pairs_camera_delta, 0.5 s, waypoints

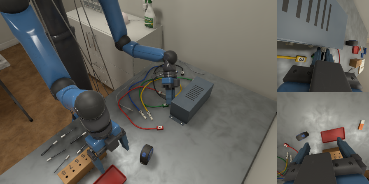R -81 210 590, 19 80 57, -69 52 -50, 94. L 163 51 921, 2 100 4, -59 4 -81, 17. Base. Camera 1553, -5 -70 -71

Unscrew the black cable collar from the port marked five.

R: position x=+0 y=+1 z=+0 | L: position x=+0 y=+0 z=+1 rotation rx=-26.9 ry=-17.2 rz=+18.3 grip=-6 | base forward=+0 left=+0 turn_left=+0.0
